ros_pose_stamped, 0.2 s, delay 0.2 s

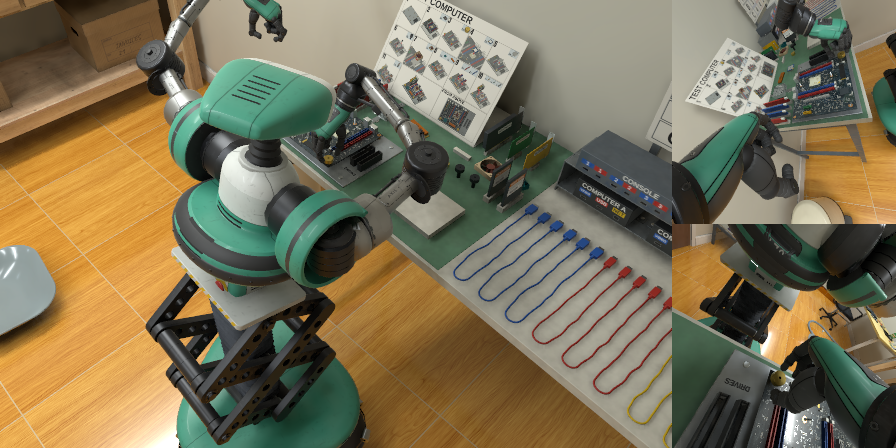R 367 123 895, 0 1 -100, -99 11 0, 19, tips 15 23 125, 15 70 126, 6 44 74, -10 40 66, -21 39 59. L 458 498 1023, 0 0 -100, -50 87 0, 22, tips 17 -21 106, 17 -72 108, 6 -44 74, -10 -41 66, -21 -39 59. Base. Camera -407 -819 1964, 43 51 -74, 76 -65 -1
right_pose: {position: {x: 0.3666, y: 0.1227, z: 0.8949}, orientation: {x: -0.666, y: 0.746, z: 0.005, w: 0.004}}
right_gripper: {position: 0.0188}
right_thumb: {thumb_x: 0.0148, thumb_y: 0.0231, thumb_z: 0.1248}
right_index: {index_x: 0.0153, index_y: 0.0700, index_z: 0.1257}
right_middle: {middle_x: 0.0064, middle_y: 0.0437, middle_z: 0.0740}
right_ring: {ring_x: -0.0097, ring_y: 0.0400, ring_z: 0.0661}
right_little: {little_x: -0.0210, little_y: 0.0387, little_z: 0.0594}
left_pose: {position: {x: 0.4577, y: 0.4978, z: 1.0228}, orientation: {x: 0.258, y: -0.966, z: -0.001, w: 0.001}}
left_gripper: {position: 0.0220}
left_thumb: {thumb_x: 0.0165, thumb_y: -0.0209, thumb_z: 0.1065}
left_index: {index_x: 0.0170, index_y: -0.0721, index_z: 0.1079}
left_middle: {middle_x: 0.0063, middle_y: -0.0437, middle_z: 0.0739}
left_ring: {ring_x: -0.0096, ring_y: -0.0406, ring_z: 0.0664}
left_little: {little_x: -0.0210, little_y: -0.0395, little_z: 0.0594}
base: {forward: 0.0000, left: 0.0000, turn_left: 0.000}

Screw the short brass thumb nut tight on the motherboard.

right_pose: {position: {x: 0.3645, y: 0.1231, z: 0.8861}, orientation: {x: -0.735, y: 0.678, z: 0.002, w: 0.002}}
right_gripper: {position: 0.0000}
right_thumb: {thumb_x: 0.0148, thumb_y: 0.0330, thumb_z: 0.1248}
right_index: {index_x: 0.0147, index_y: 0.0646, index_z: 0.1259}
right_middle: {middle_x: 0.0063, middle_y: 0.0438, middle_z: 0.0742}
right_ring: {ring_x: -0.0097, ring_y: 0.0400, ring_z: 0.0663}
right_little: {little_x: -0.0207, little_y: 0.0387, little_z: 0.0594}
left_pose: {position: {x: 0.4576, y: 0.4974, z: 1.0229}, orientation: {x: 0.258, y: -0.966, z: 0.000, w: 0.001}}
left_gripper: {position: 0.0221}
left_thumb: {thumb_x: 0.0168, thumb_y: -0.0206, thumb_z: 0.1067}
left_middle: {middle_x: 0.0063, middle_y: -0.0430, middle_z: 0.0738}
left_ring: {ring_x: -0.0096, ring_y: -0.0410, ring_z: 0.0658}
left_little: {little_x: -0.0217, little_y: -0.0395, little_z: 0.0596}
base: {forward: -0.0001, left: 0.0000, turn_left: 0.000}
